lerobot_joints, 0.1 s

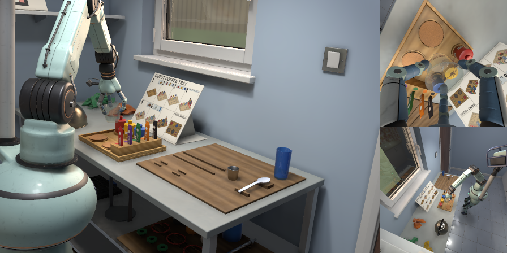R joints -45 33 96 -8 34 41, 428 410 158, 21 16 -97, 96 14 23, 64, tips 0 -40 147, 34 20 147, -36 21 146. Torso joints 319. Base. Camera -398 -1020 560, 64 71 -28, 75 -66 5
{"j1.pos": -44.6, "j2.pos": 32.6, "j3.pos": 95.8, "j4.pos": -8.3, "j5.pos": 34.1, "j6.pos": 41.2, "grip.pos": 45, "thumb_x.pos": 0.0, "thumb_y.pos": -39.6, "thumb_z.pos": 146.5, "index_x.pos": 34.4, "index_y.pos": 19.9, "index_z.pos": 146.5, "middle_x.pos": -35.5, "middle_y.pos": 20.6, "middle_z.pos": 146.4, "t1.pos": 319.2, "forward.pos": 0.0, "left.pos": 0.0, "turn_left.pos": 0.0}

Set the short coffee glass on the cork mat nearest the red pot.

{"j1.pos": -49.3, "j2.pos": 35.7, "j3.pos": 96.2, "j4.pos": -9.7, "j5.pos": 30.8, "j6.pos": 42.6, "grip.pos": 35, "thumb_x.pos": 0.0, "thumb_y.pos": -28.7, "thumb_z.pos": 143.9, "index_x.pos": 20.8, "index_y.pos": 11.8, "index_z.pos": 142.9, "middle_x.pos": -21.8, "middle_y.pos": 12.8, "middle_z.pos": 142.9, "t1.pos": 319.2, "forward.pos": 0.0, "left.pos": 0.0, "turn_left.pos": 0.0}
